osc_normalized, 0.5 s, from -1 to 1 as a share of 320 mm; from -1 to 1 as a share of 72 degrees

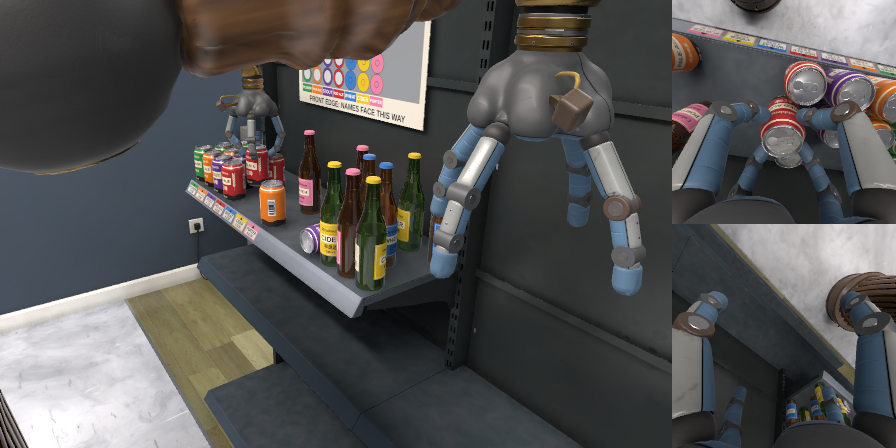R 505 -645 299, 0 0 -100, 0 100 0, 195, tips 0 -110 179, 109 0 179, 0 109 179, -109 0 179. L 709 389 140, -1 -1 -100, -83 56 0, 59, tips 0 36 177, 39 0 177, 0 -42 178, -39 0 176. Base. Camera 81 -921 502, 53 76 -38, 82 -57 1

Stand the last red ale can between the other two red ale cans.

[-0.001, -0.001, 0.000, 0.000, 0.000, 0.000, -1.00, 0.000, 0.000, 0.000, 0.000, 0.000, 0.000, 0.000, 0.000, 0.000, 0.000, 0.000, 0.000, 0.003, 0.060, -0.120, -0.001, -0.001, -0.092, 0.55, 0.000, 0.000, 0.000, 0.000, 0.000, 0.000, 0.000, 0.000, 0.000, 0.000, 0.000, 0.000, 0.000, 0.000, 0.000]
